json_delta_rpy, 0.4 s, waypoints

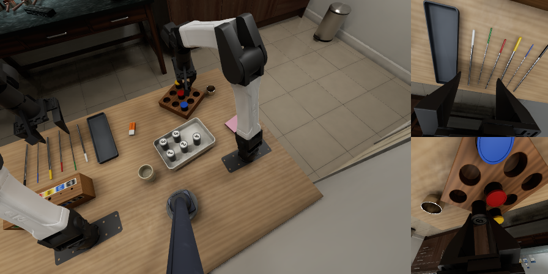R 447 -226 67, 32 -8 -94, 22 98 -1, 32. L 397 293 110, 5 -1 -100, 0 100 -1, 75. Camera -102 -31 627, 43 -23 -87, -47 -88 0

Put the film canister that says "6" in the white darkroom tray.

{"right": {"position": {"x": -13.6, "y": 3.4, "z": 57.0}, "rotation": {"roll": 0.0, "pitch": -1.7, "yaw": -0.4}, "grip": 0.39}, "left": {"position": {"x": 0.0, "y": -0.2, "z": 0.1}}}
